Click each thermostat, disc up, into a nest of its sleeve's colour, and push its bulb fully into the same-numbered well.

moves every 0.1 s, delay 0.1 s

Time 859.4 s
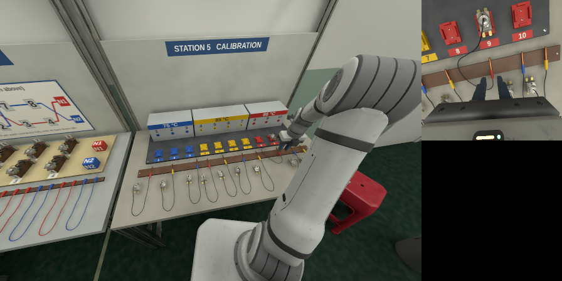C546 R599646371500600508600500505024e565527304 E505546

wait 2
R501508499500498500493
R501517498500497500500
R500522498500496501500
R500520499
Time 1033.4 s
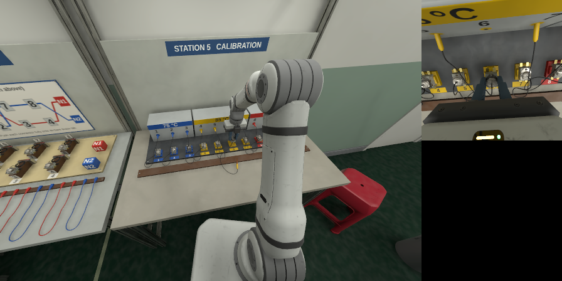C546 R534646391500600500598500518025e539532317 E505546

R499513499
R500512500
R500511500
R500511500
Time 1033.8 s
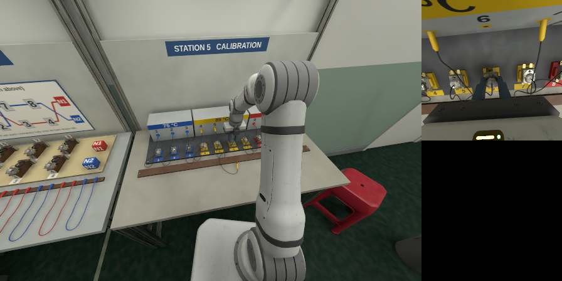C546 R534651391500600499598500518025e538533319 E505546

R500513499
R500517499
hold
hold
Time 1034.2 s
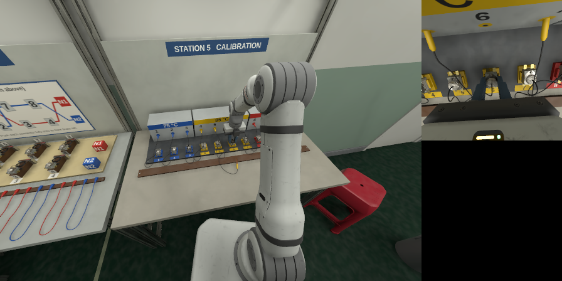C546 R534652392500600501598500518025e538534320 E505546

R500509500
R500503500
R500501500
R500501500499500500511
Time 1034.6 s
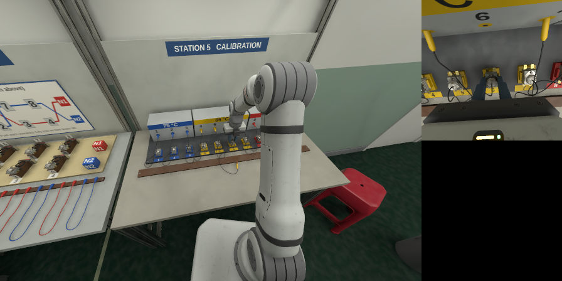C546 R534651391500600500598500518025e538533319 E505546

hold
R500500500
R500498499
R500496499
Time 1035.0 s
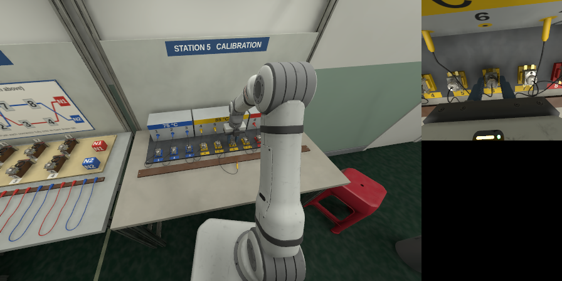C546 R534652391500600499598500518036e538534319 E505546

R500487499
R500477499
R501469495
R501470490500500500488
